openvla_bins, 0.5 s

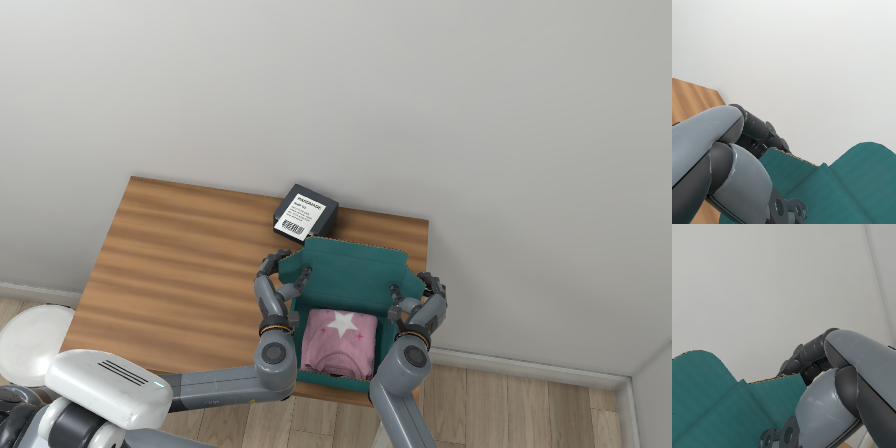R 146 122 1320, -35 -43 83, 93 -25 26, 45, tips 16 17 123, 26 77 125, 6 80 125, -16 83 121. L -80 82 1324, 56 -53 64, 81 51 -29, 34, tips 17 -22 123, 26 -74 125, 6 -72 125, -15 -75 121. Base. Camera 1323, 8 -59 -81

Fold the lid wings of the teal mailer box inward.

145 139 122 126 121 113 124 128 128 128 128 128 128 128 127 128 128 123 128 108 132 122 115 129 145 123 128 128 128 128 127 128 128 128 128 128 128 128 128 128 128
